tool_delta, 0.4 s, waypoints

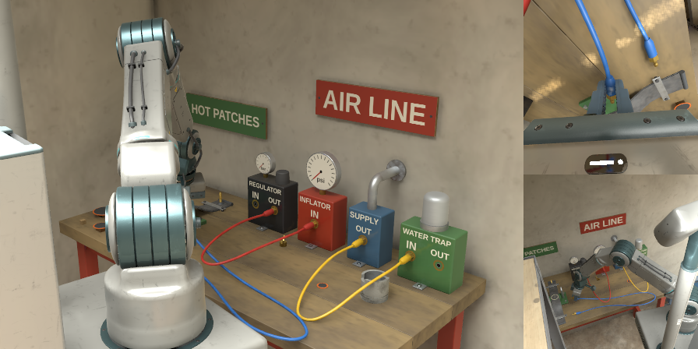R -204 591 1455, -9 96 28, -95 0 -30, 13. Camera 660, 0 31 95, 100 0 0

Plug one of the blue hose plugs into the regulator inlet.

R484435493514501548487
